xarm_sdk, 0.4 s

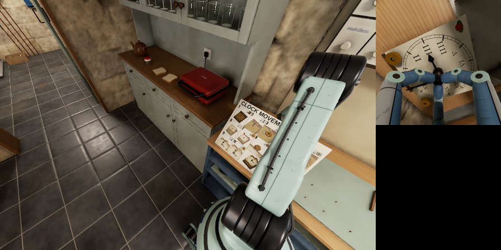R 87 -584 917, -1 0 -100, 87 49 -1, 13, tips 0 -15 131, 13 7 132, -12 7 132. Base. Camera 32 159 1529, 51 -42 -75, -64 -77 0
arm.set_servo_cartesian([87.5, -583.6, 916.9, -179.5, 0.0, 119.2])
arm.set_gripper_position(76)
arm.move_thumb(0.0, -15.3, 131.3)
arm.move_index(12.6, 6.5, 131.5)
arm.move_middle(-11.9, 6.8, 131.5)
base.move(0.0, 0.0, 0.0)

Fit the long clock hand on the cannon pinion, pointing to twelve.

arm.set_servo_cartesian([87.4, -583.7, 914.4, -179.5, 0.1, 119.2])
arm.set_gripper_position(1)
arm.move_thumb(0.0, -10.8, 128.7)
arm.move_index(5.7, 2.2, 127.0)
arm.move_middle(-5.2, 2.6, 127.4)
base.move(0.0, 0.1, 0.0)
